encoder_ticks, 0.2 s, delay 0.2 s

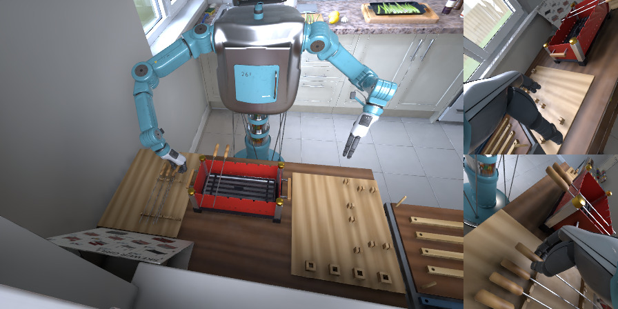R joints 75 53 -98 75 107 -55 -73, 470 -337 72, -2 -26 -96, 8 96 -26, 10, tips 15 34 124, 21 58 126, 4 60 126. L joints -8 50 27 122 68 -81 -13, 382 401 218, 0 0 -100, -91 42 0, 96, tips 15 13 123, 21 -104 125, 4 -106 125. Torso joints 349. Base. Camera 1058 88 921, -63 -16 -76, -16 98 -8
2901,2651,937,2904,3263,1420,1219,10,15,34,124,21,58,126,4,60,126,1962,2612,2353,3435,2817,1131,1895,96,15,13,123,21,-104,125,4,-106,125,349,0,0,2048

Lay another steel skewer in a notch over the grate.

3025,2726,955,3031,3256,1313,1310,0,18,58,115,20,42,120,5,51,122,1961,2611,2351,3433,2815,1133,1894,96,15,13,123,22,-106,124,4,-106,125,350,0,0,2048
